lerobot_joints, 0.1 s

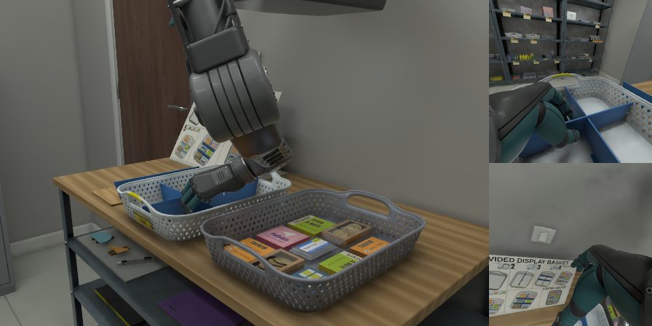R joints 122 12 -129 77 -59 104 -7, 543 -148 463, 9 2 -100, -54 -84 -7, 96, tips 15 -12 123, 21 106 124, 4 106 125, -13 107 122. L joints -32 3 -48 94 -78 -86 159, 219 82 40, 62 1 -78, -12 -99 -10, 16, tips 15 -31 124, 21 -63 126, 4 -61 125, -12 -59 121. Torso joints 590. Base. Camera -530 591 367, 73 -64 -25, -66 -75 0
{"right_j1.pos": 121.9, "right_j2.pos": 11.8, "right_j3.pos": -128.6, "right_j4.pos": 77.5, "right_j5.pos": -58.8, "right_j6.pos": 103.6, "right_j7.pos": -7.3, "right_grip.pos": 100, "right_thumb_x.pos": 14.9, "right_thumb_y.pos": -12.0, "right_thumb_z.pos": 123.1, "right_index_x.pos": 21.1, "right_index_y.pos": 105.6, "right_index_z.pos": 124.2, "right_middle_x.pos": 3.9, "right_middle_y.pos": 106.3, "right_middle_z.pos": 125.3, "right_ring_x.pos": -12.6, "right_ring_y.pos": 106.7, "right_ring_z.pos": 121.6, "left_j1.pos": -32.2, "left_j2.pos": 2.7, "left_j3.pos": -47.7, "left_j4.pos": 93.6, "left_j5.pos": -78.1, "left_j6.pos": -85.5, "left_j7.pos": 158.8, "left_grip.pos": 17, "left_thumb_x.pos": 14.5, "left_thumb_y.pos": -31.1, "left_thumb_z.pos": 124.4, "left_index_x.pos": 20.8, "left_index_y.pos": -62.8, "left_index_z.pos": 125.7, "left_middle_x.pos": 3.7, "left_middle_y.pos": -61.2, "left_middle_z.pos": 125.0, "left_ring_x.pos": -12.4, "left_ring_y.pos": -59.4, "left_ring_z.pos": 120.6, "t1.pos": 590.1, "forward.pos": 0.0, "left.pos": 0.0, "turn_left.pos": 0.0}

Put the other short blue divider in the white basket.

{"right_j1.pos": 121.9, "right_j2.pos": 11.8, "right_j3.pos": -128.6, "right_j4.pos": 77.5, "right_j5.pos": -58.8, "right_j6.pos": 103.6, "right_j7.pos": -7.3, "right_grip.pos": 100, "right_thumb_x.pos": 14.9, "right_thumb_y.pos": -12.0, "right_thumb_z.pos": 123.1, "right_index_x.pos": 21.1, "right_index_y.pos": 105.6, "right_index_z.pos": 124.3, "right_middle_x.pos": 3.9, "right_middle_y.pos": 106.3, "right_middle_z.pos": 125.3, "right_ring_x.pos": -12.6, "right_ring_y.pos": 106.7, "right_ring_z.pos": 121.6, "left_j1.pos": -32.3, "left_j2.pos": 2.7, "left_j3.pos": -47.7, "left_j4.pos": 93.6, "left_j5.pos": -78.2, "left_j6.pos": -85.6, "left_j7.pos": 158.8, "left_grip.pos": 17, "left_thumb_x.pos": 14.6, "left_thumb_y.pos": -30.6, "left_thumb_z.pos": 124.4, "left_index_x.pos": 20.8, "left_index_y.pos": -62.4, "left_index_z.pos": 125.6, "left_middle_x.pos": 3.7, "left_middle_y.pos": -61.5, "left_middle_z.pos": 125.0, "left_ring_x.pos": -13.0, "left_ring_y.pos": -62.8, "left_ring_z.pos": 121.2, "t1.pos": 590.1, "forward.pos": -0.2, "left.pos": 0.0, "turn_left.pos": 0.0}
